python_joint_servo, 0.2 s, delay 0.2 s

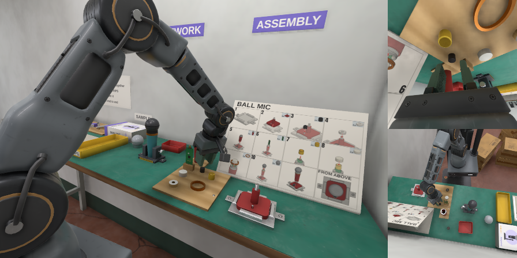R joints 26 25 102 22 51 -91, 506 -157 60, 20 23 -95, -78 62 -1, 32. Torso joints 377. Base. Camera -63 -305 319, 92 31 -25, 34 -94 7
arm.servo_j([0.456, 0.431, 1.778, 0.388, 0.893, -1.595])
arm.gripper.move(0.032)
torso.move(0.377)
base.move(0.000, 0.000, 0.000)

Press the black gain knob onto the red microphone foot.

arm.servo_j([0.450, 0.450, 1.786, 0.400, 0.865, -1.606])
